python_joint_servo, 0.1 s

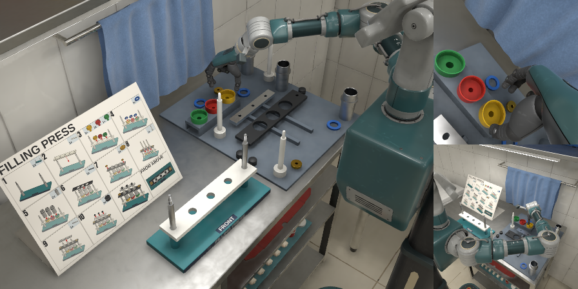R joints 90 49 -96 92 70 -52 32, 641 -168 104, 0 -2 -100, 95 31 -1, 65, tips 15 7 124, 24 87 126, 6 87 125, -10 40 66, -21 39 60. Torso joints 635. Base. Camera -165 815 1036, 48 -56 -68, -77 -64 -1
arm.servo_j([1.570, 0.861, -1.667, 1.607, 1.227, -0.914, 0.559])
arm.gripper.move(0.065)
arm.move_thumb(0.015, 0.007, 0.124)
arm.move_index(0.024, 0.087, 0.126)
arm.move_middle(0.006, 0.087, 0.125)
arm.move_ring(-0.010, 0.040, 0.066)
arm.move_little(-0.021, 0.039, 0.060)
torso.move(0.635)
base.move(0.000, 0.000, 0.000)

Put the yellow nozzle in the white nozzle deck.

arm.servo_j([1.558, 0.900, -1.665, 1.614, 1.249, -0.890, 0.504])
arm.move_index(0.023, 0.086, 0.126)
arm.move_middle(0.006, 0.086, 0.125)
